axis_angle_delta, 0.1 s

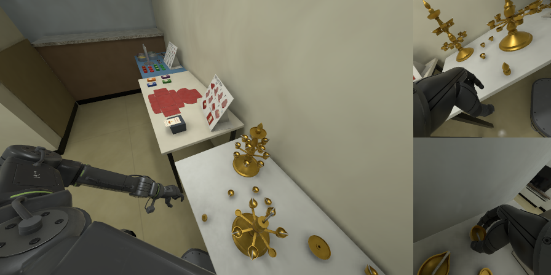R 62 -577 756, -7 -25 -97, -96 29 0, 30, tips 13 15 104, 20 59 105, 5 58 105, -8 34 52, -18 33 47. L 305 235 828, -15 -16 -98, -74 68 0, 25, tips 13 -13 105, 13 -66 105, 5 -37 62, -9 -34 55, -18 -33 49. Base. Camera 129 25 1512, 66 22 -72, 32 -95 0

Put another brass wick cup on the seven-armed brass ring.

right position: 2.6 2.0 3.1; rotation: 0.05 -0.10 -0.99 4.0; gripper: 1.5; thumb: 0.1 1.0 -0.1; index: -0.1 -0.4 -0.1; middle: 0.0 -0.6 -0.2; ring: 0.0 0.0 -0.1; little: 0.0 0.0 -0.2
left position: 0.0 0.0 0.0; rotation: -1.00 0.00 -0.04 0.1; gripper: 2.5; thumb: 0.0 0.0 0.0; middle: 0.0 0.0 0.0; ring: 0.0 0.0 0.0; little: 0.1 0.0 -0.1
